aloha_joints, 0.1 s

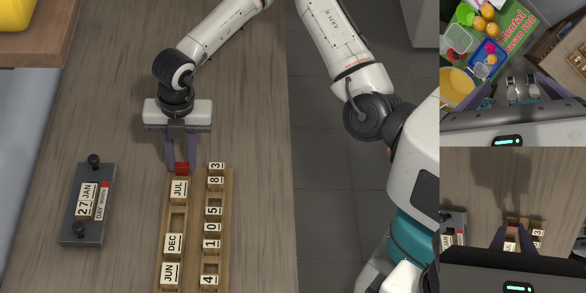R joints 34 126 -47 114 -65 73 -44, 252 -541 45, 0 0 -100, -64 77 0, 31. L joints 144 10 -116 68 143 -100 50, 437 60 288, 0 0 -100, 0 -100 0, 128. Torso joints 212. Base. Camera 825 111 1072, -48 -46 -75, -67 74 -2
[2.510, 0.175, -2.029, 1.192, 2.497, -1.740, 0.875, 1.00, 0.592, 2.200, -0.826, 1.983, -1.137, 1.265, -0.771, 0.24, 0.212, 0.000, 0.000, 0.000]

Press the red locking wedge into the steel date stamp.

[2.510, 0.176, -2.029, 1.192, 2.497, -1.739, 0.876, 1.00, 0.593, 2.203, -0.819, 1.981, -1.132, 1.273, -0.773, 0.01, 0.212, 0.000, 0.000, 0.000]
